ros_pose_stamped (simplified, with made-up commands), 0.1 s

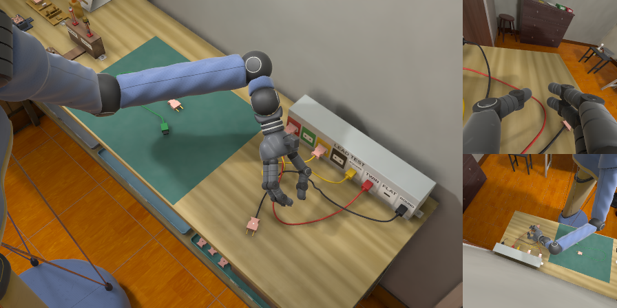R 124 -832 98, -76 -27 -59, -47 86 22, 29, tips 0 -27 177, 15 25 178, -15 25 178. Base. Camera -528 -655 1261, 56 -1 -83, -2 -100 0
pose: {position: {x: 0.1244, y: -0.8315, z: 0.0979}, orientation: {x: 0.268, y: -0.849, z: 0.014, w: 0.455}}
gripper: {position: 0.0290}
thumb: {thumb_x: 0.0000, thumb_y: -0.0268, thumb_z: 0.1769}
index: {index_x: 0.0152, index_y: 0.0246, index_z: 0.1779}
middle: {middle_x: -0.0152, middle_y: 0.0248, middle_z: 0.1783}
base: {forward: 0.0000, left: 0.0000, turn_left: 0.000}

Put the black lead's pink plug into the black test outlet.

pose: {position: {x: 0.1266, y: -0.8121, z: 0.0997}, orientation: {x: 0.194, y: -0.869, z: -0.028, w: 0.454}}
gripper: {position: 0.0285}
thumb: {thumb_x: 0.0000, thumb_y: -0.0274, thumb_z: 0.1765}
index: {index_x: 0.0152, index_y: 0.0245, index_z: 0.1778}
middle: {middle_x: -0.0152, middle_y: 0.0247, middle_z: 0.1784}
base: {forward: 0.0000, left: 0.0000, turn_left: 0.001}
